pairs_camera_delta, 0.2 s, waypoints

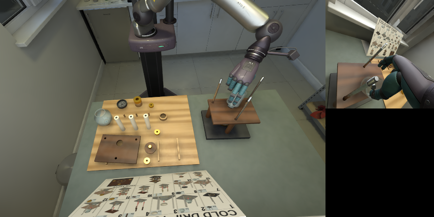R 294 -52 580, -7 69 72, -61 55 -58, 72, tips 15 3 124, 24 90 126, 6 90 125, -10 40 66, -21 39 59. Base. Camera 662, -5 -58 -82

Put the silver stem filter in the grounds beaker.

position x=+0 y=-3 z=-3 thumb thumb_x=-1 thumb_y=+0 thumb_z=+0 index index_x=+0 index_y=+0 index_z=+0 middle middle_x=+0 middle_y=+0 middle_z=+0 ring ring_x=+0 ring_y=+0 ring_z=+0 little little_x=+0 little_y=+0 little_z=+0 | base forward=+0 left=+0 turn_left=+0.0
